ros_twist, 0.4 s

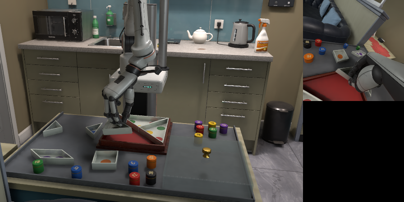R 632 74 881, 0 4 -100, 71 -71 -3, 0, tips 22 57 176, 34 75 178, 10 75 178, -15 61 79, -31 60 72. Base. Camera 1637 336 1363, -93 -13 -36, -15 99 2

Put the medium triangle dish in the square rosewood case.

twist: {linear: {x: -0.003, y: 0.001, z: -0.018}, angular: {x: -0.05, y: -0.03, z: 0.00}}
gripper: {position: 0.000}
thumb: {thumb_x: 0.000, thumb_y: 0.000, thumb_z: 0.000}
index: {index_x: 0.000, index_y: 0.000, index_z: 0.000}
middle: {middle_x: 0.000, middle_y: 0.000, middle_z: 0.000}
ring: {ring_x: 0.000, ring_y: 0.000, ring_z: 0.000}
little: {little_x: 0.000, little_y: 0.000, little_z: 0.000}
cmd_vel: {linear: {x: 0.000, y: 0.000}, angular: {z: 0.000}}
